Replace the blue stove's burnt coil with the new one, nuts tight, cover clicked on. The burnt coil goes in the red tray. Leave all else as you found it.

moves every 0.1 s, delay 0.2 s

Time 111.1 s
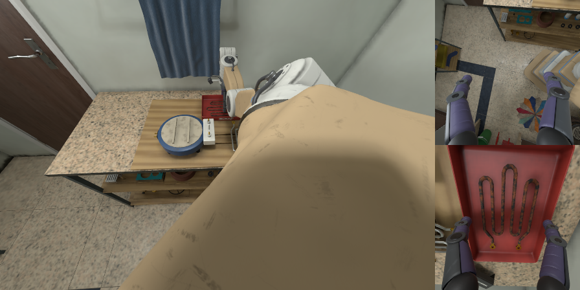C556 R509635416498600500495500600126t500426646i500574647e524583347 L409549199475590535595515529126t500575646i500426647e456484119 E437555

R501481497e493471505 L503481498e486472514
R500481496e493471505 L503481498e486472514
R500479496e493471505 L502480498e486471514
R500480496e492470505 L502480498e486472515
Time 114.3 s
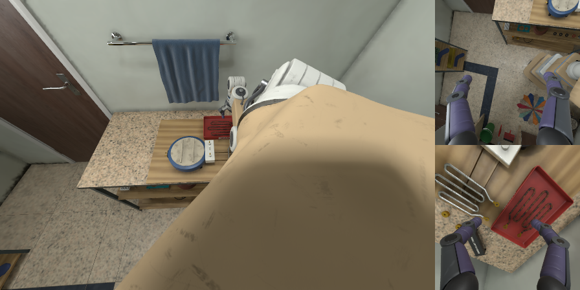C555 R518654390494600500435496576089t500446646i500552647e527603323 L409550200475590535595515529126t500575646i500426647e456484119 E437555

R514530458503463502500t500501500
R514529460503466502500
R514529462502470502500
R513527466502475501500t500501500
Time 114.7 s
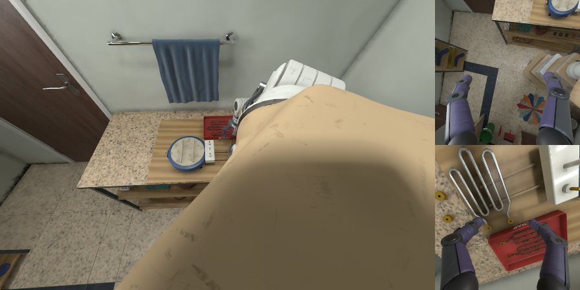C555 R524668372491600500405491529083t500448646i500548647e525609305 L408550200475590535595515529126t500575646i500426647e456484119 E437555

R510522475502484501500t500501500
R508517484501492501500
R505509493500497500500
R503502498500499500500
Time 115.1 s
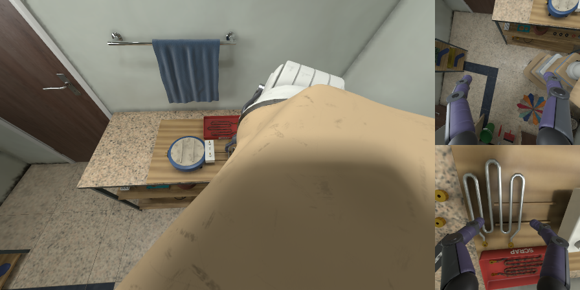C555 R528679359489599499401489497083t500450646i500549647e526610294 L408550200475590535595515529126t500575646i500426647e456484119 E437555

hold
hold
hold
hold
hold
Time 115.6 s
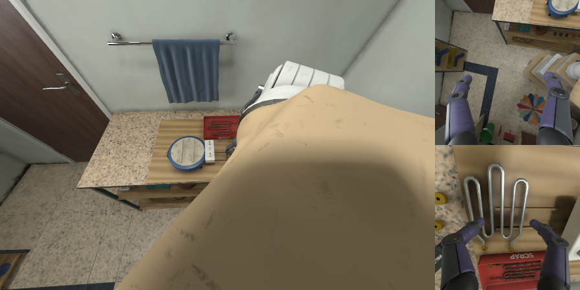C555 R528680358489599499401489495083t500450646i500549647e527611293 L408550200475590535595515529126t500575646i500426647e456484119 E437555

R502499502
hold
R502499501
hold
hold
